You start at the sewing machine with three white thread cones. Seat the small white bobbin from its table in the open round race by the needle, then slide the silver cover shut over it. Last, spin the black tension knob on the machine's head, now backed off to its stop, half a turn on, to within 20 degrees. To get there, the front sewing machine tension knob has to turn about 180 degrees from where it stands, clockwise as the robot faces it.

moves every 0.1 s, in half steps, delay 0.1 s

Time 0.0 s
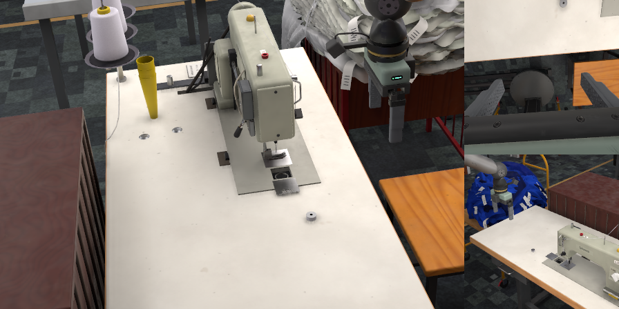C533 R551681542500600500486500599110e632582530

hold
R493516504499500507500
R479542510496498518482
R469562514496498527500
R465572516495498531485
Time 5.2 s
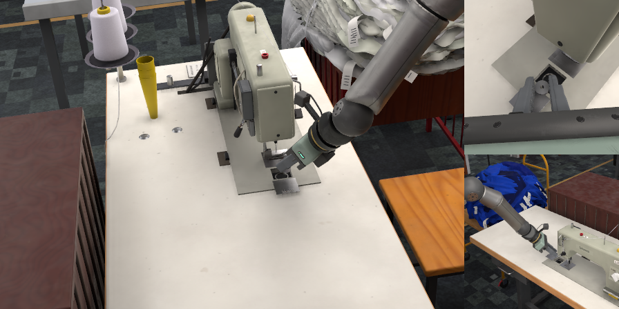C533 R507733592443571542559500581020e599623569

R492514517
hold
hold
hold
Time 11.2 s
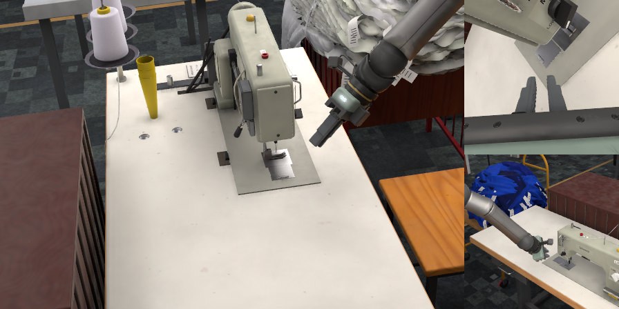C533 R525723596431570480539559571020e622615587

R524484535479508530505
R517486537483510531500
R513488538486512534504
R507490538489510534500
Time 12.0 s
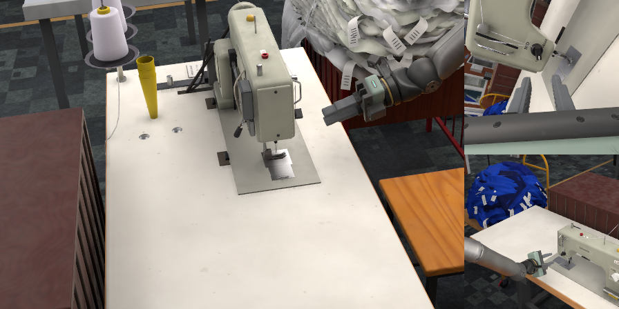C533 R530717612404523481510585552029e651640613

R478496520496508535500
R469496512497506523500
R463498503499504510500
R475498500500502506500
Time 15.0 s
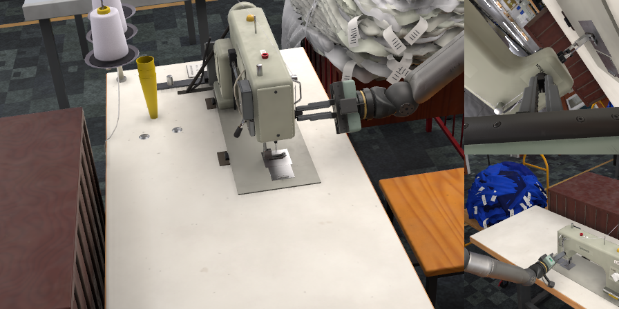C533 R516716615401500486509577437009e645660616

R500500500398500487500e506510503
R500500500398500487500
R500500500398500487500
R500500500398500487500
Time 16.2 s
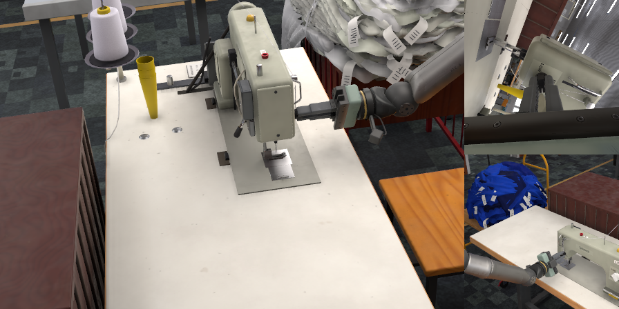C533 R516716615401500486507413451009e646662616

hold
R500500500500500500517
hold
hold
hold
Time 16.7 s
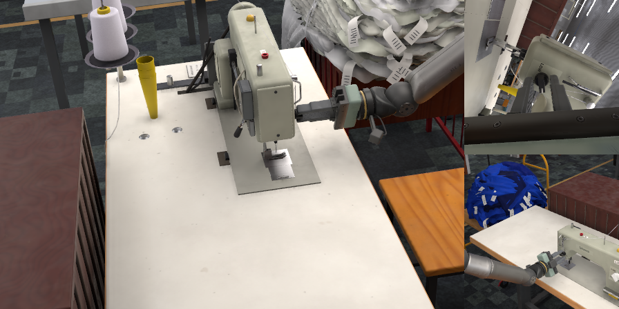C533 R516716615401500486507413451026e646662616

R510500501500500500509
R527500504e527502507
R548498508500500500515e544496510
R564500509e551484508
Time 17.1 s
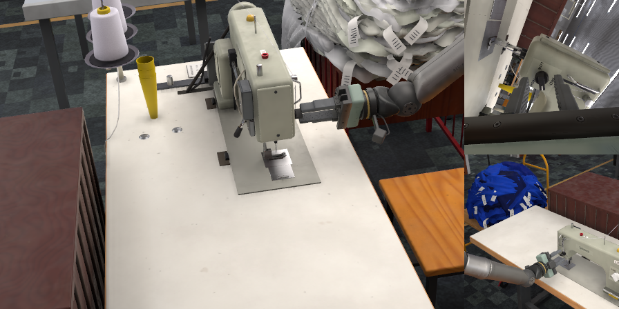C533 R519716615401500486507413451035e649661617

R567500509500500500510
R558500507
R540500505
R516500501
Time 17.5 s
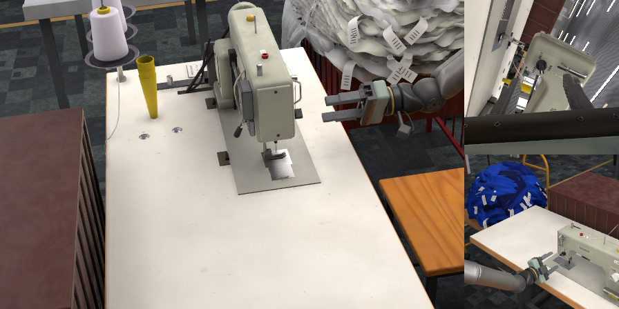C533 R533716617401500486507413451060e660658619

R503500500
hold
hold
hold
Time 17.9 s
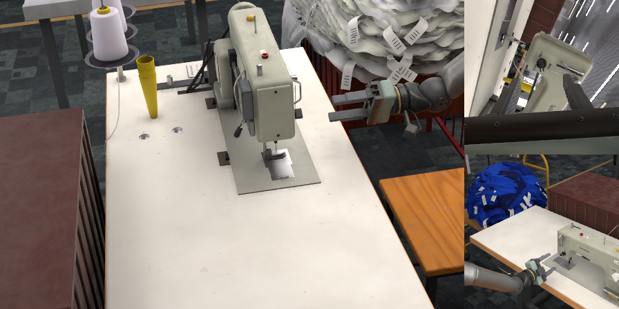C533 R535716617401500486507413451060e662657619

hold
hold
hold
hold
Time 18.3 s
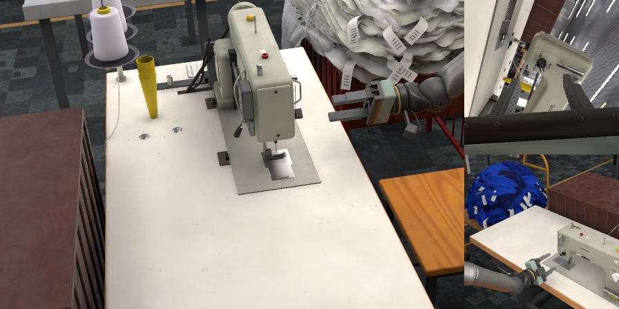C533 R535716617401500486507413451060e662657619

hold
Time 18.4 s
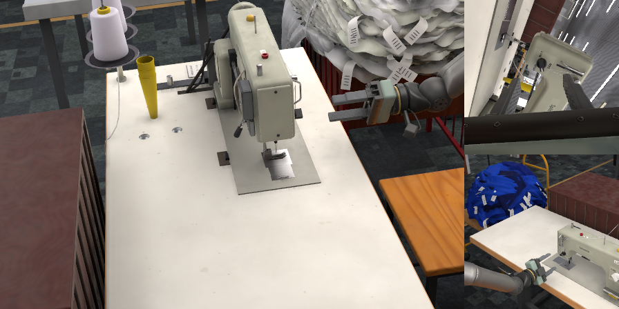C533 R535716617401500486507413451060e662657619

hold
hold
hold
hold
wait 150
done
